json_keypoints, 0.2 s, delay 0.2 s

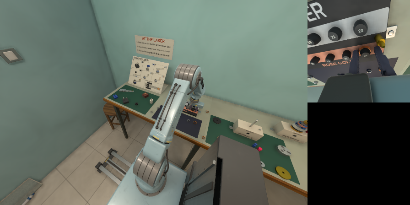R -3 -559 27, 0 1 -100, -100 1 0, 34. Base. Camera -20 112 648, 36 -64 -68, -87 -49 0
{"arm": {"points": [-3.3, -559.6, 146.5, 23.6, -559.0, 26.5, -30.6, -558.5, 26.6]}, "base": [0.0, 0.0, 0.000]}

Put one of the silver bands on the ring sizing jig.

{"arm": {"points": [3.1, -554.9, 167.2, 30.0, -554.2, 47.1, -24.1, -553.8, 47.2]}, "base": [-0.2, 0.0, 0.000]}
